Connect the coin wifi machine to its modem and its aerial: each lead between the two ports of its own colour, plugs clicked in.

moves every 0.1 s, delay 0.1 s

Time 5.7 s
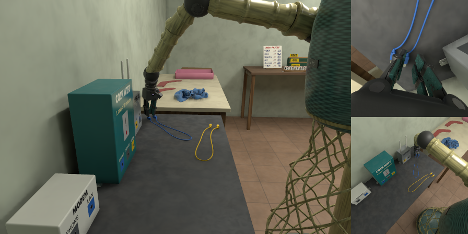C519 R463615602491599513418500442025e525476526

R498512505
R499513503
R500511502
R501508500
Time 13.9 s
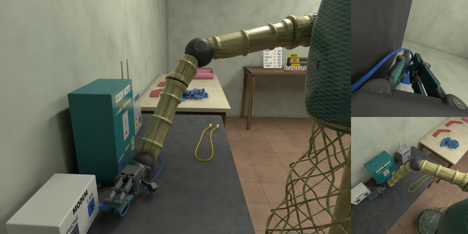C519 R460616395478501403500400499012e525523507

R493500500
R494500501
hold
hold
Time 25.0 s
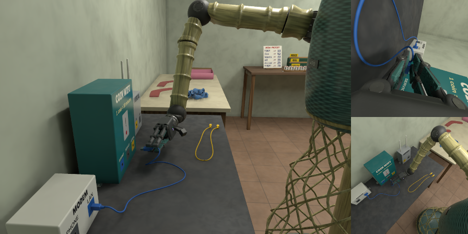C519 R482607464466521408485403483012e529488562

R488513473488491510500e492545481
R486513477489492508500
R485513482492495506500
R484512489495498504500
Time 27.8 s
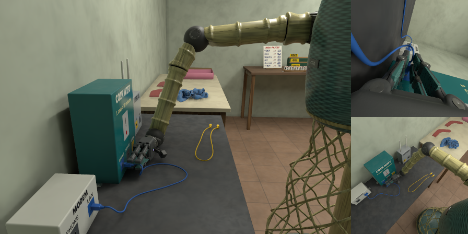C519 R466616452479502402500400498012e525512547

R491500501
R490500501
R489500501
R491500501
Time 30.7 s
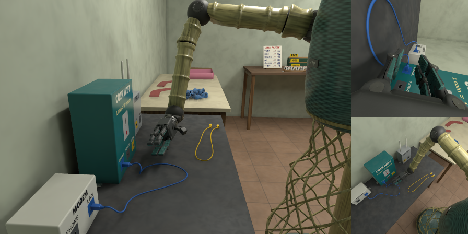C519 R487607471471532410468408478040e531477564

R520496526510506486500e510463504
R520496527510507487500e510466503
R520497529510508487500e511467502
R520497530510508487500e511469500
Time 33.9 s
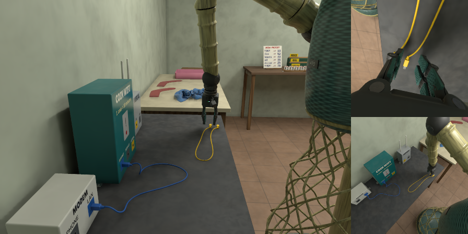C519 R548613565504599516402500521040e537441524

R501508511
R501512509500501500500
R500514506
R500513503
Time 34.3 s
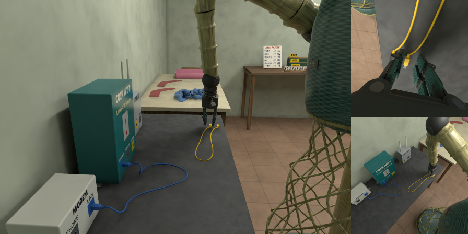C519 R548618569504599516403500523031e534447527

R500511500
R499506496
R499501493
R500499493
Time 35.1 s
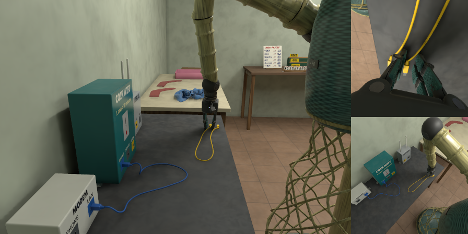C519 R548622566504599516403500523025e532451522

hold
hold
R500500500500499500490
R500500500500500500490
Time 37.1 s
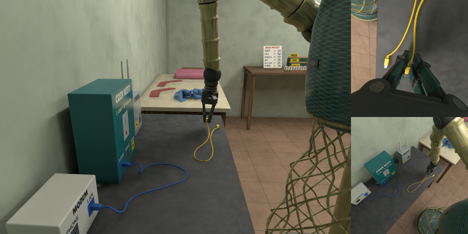C519 R542608559491600499401491507012e542433537

R480488477488489509500
R480490476488489509500
R479492475488489510500e509498530
R478494473489489510500e506502525
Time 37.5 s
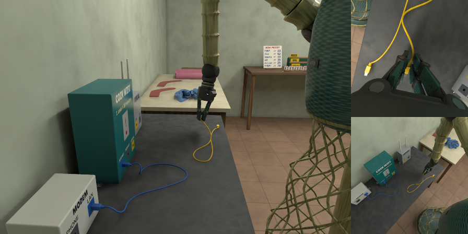C519 R533604548479596479403477493012e547429550

R478495472489489510500
R478496471489489511500
R478498472490489511500
R478500472490489511500
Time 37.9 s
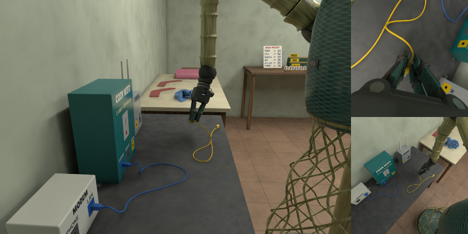C519 R523602535470587460410461482012e547432558

R478500471490489511500
R478501471490489512500
R479501473490490512500
R479502474490490512500
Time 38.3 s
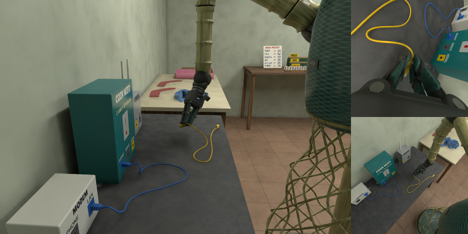C519 R513603523465574443422443475012e544441563

R479503474490490512500
R480505475491490513500
R481505477491491513500
R481505479490492513500
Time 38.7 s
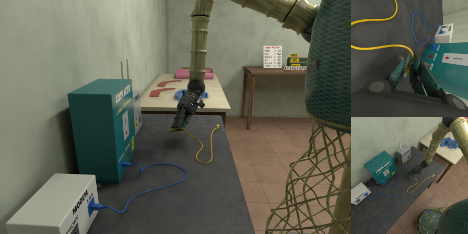C519 R504604512462558427438426473012e540453568

R482505480490492513500
R482506481490492513500
R482507482490492514500
R482507483490492514500e490537501
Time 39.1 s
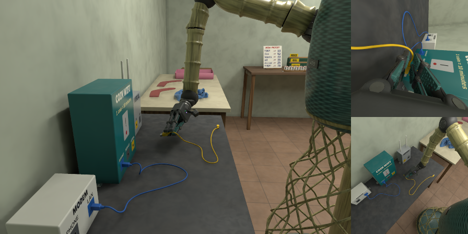C519 R496606503463538415458412479012e536468572

R482507484491492514500
R482508484491492514500
R483508486490493514500
R483509489490493514500
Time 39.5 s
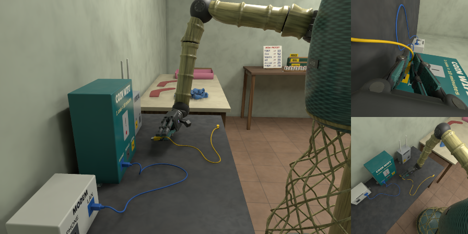C519 R487609496468517407480403489012e532484571

R482509490491494513500
R481509490493495512500
R480509492494496510500
R481508495496498505500e496524489
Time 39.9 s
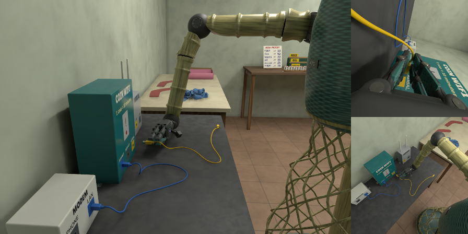C519 R479614492476501403498400500012e530501568

R484508498e496514488
R491504498e498506494
R498501499
hold
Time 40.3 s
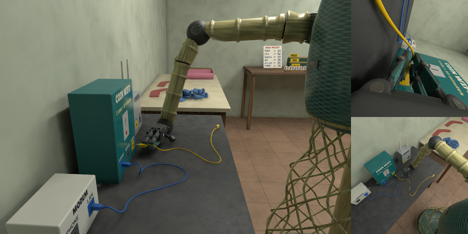C519 R474616492476499403499400501012e529505565

hold
R498500500501499500500
R496500500
R495499501
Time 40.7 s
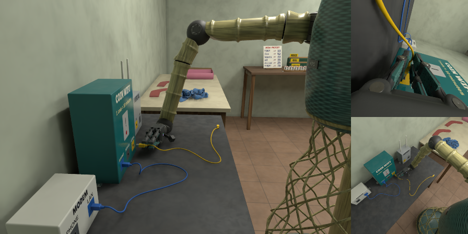C519 R473616492477500403499400500012e529505565

R494500501500499500500
R494500501
R494500500
R494499500
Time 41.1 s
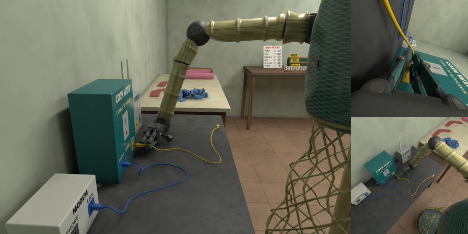C519 R471616492478500402499400500012e529506564

R494499500
hold
hold
hold
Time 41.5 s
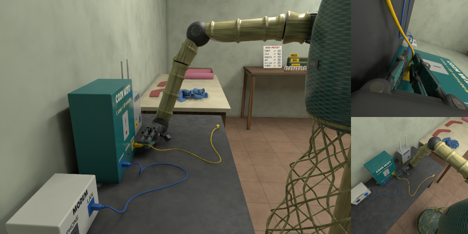C519 R469616492478500402499400500012e529506564

R497499500
R494499500
R493499500
R492499500
R491499500
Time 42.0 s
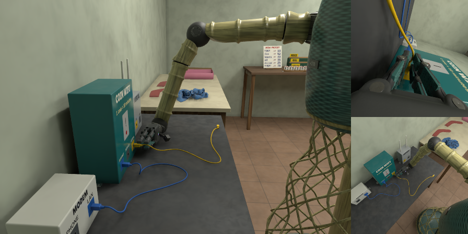C519 R469616492479500402499400500012e529507563

R491499500
R492499500
hold
hold
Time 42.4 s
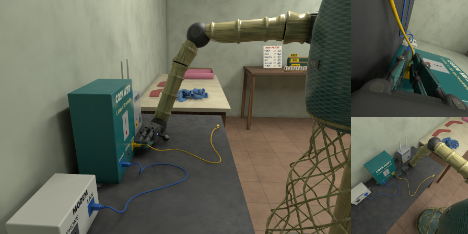C519 R468616492479500402499400500012e529507563

R496499500
R498499500
R500499500
R502499500
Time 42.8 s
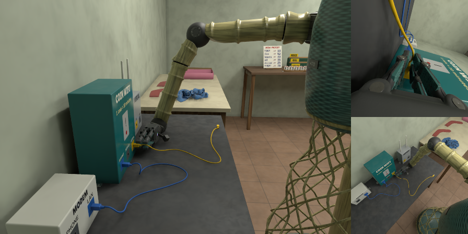C519 R468616492478500402499400500012e529507563

hold
hold
R502499500500500501511
hold
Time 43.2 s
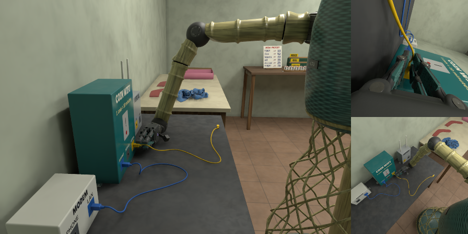C519 R468616492478500403500400500013e529507564

R502499500500500500500
hold
hold
hold
R507499507
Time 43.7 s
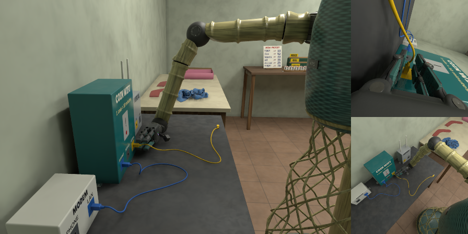C519 R468616492477500403500400500023e529506564

R514497515500500500517e503490508
R519494518502502497500
R521492514504503494500
R521491511507505491500
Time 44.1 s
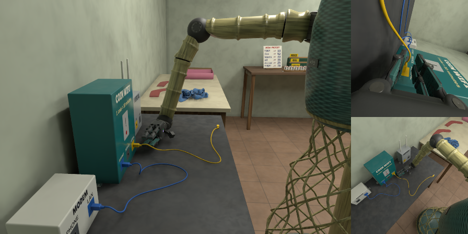C519 R476613499475504403495400497023e531499569

R519490509509507488500
R518490509509508486500
R518491510509508486500e506459501
R518492512509507487500
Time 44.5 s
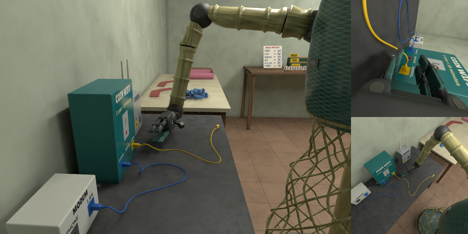C519 R484609504465523409475404486040e533481573

R518493512510507486500
R519493513510508486500
R520494514509508487500
R520495515509508487500e507467492
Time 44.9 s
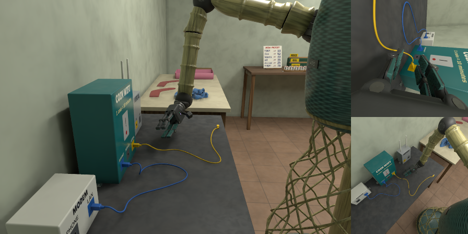C519 R493606510461543418453415477040e537465573

R520496515510508487500
R521497515510508487500
R522497516510509487500
R523497518510509488500
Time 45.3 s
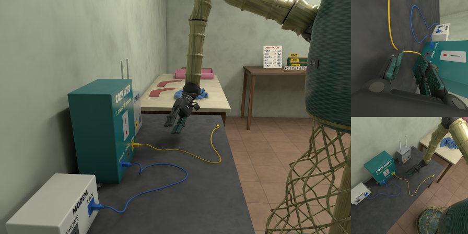C519 R502605518461562432435429473040e541451569

R524498518511509488500e506472482
R524498519511509488500e505474478
R524498519511509488500e506475478
R526498520511509488500e506477478
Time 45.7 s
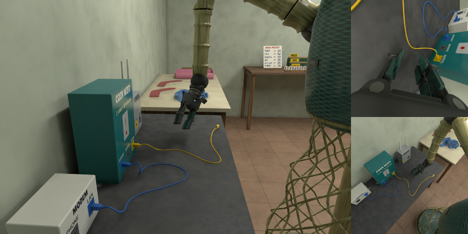C519 R513604527465578448420447474040e544439561

R527499521511510489500
R527500521511510489500
R527500521511510490500
R527500521511511490500
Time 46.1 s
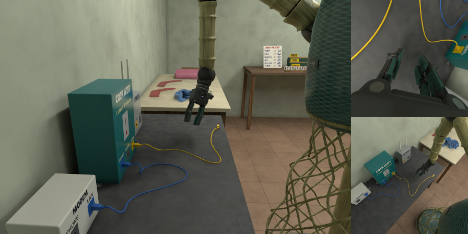C519 R526603537472590467409465480040e546431551

R527501522511511490500
R527502522511511490500
R527502521512511490500
R526503521512511491500
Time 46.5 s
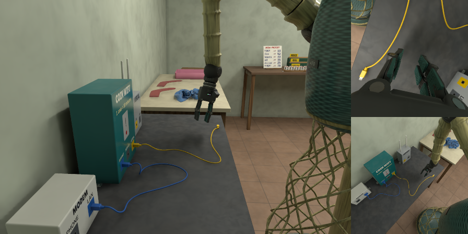C519 R538604547482598487402481492040e545428537

R526505520511511491500
R526507521511511491500
R526508522512511491500
R524511519511510492500
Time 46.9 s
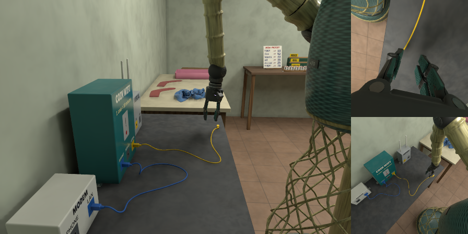C519 R550606557495600506400494507040e542432524

R521514516510509493500e486525475
R516518511507506495500
R509519508503503498500
R504512504
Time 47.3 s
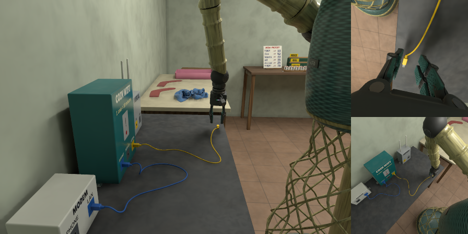C519 R557613563503599516401500517040e536443516

hold
hold
hold
hold
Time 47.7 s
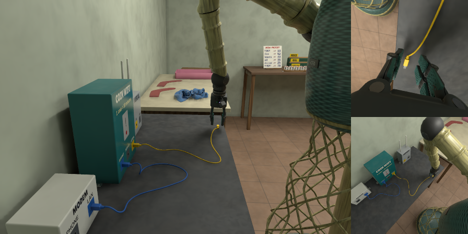C519 R558614563503599516401500517040e535445515

R500505502500499500493
R500509504500498500500
R500512504
R500512502500499500500
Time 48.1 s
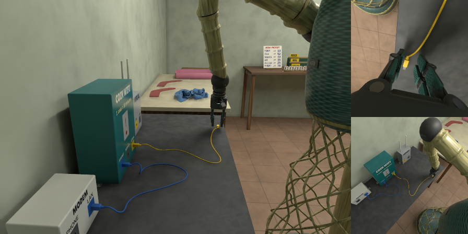C519 R557617564503599516401500515033e533449515

R500511501
R500509500
R502506498
R503503497500500500493
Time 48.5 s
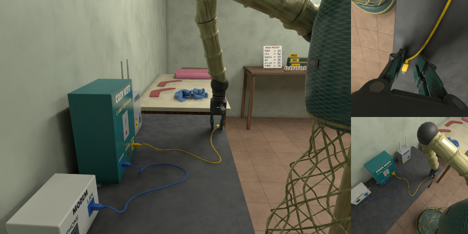C519 R558621564503599516401500515033e531454513

R503500497
R504500497
hold
R501500499
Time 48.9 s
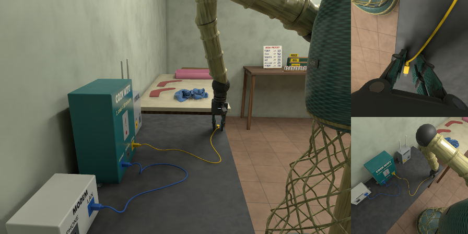C519 R559622563503599516401500515026e531455512

R500500499500500500474
hold
hold
hold
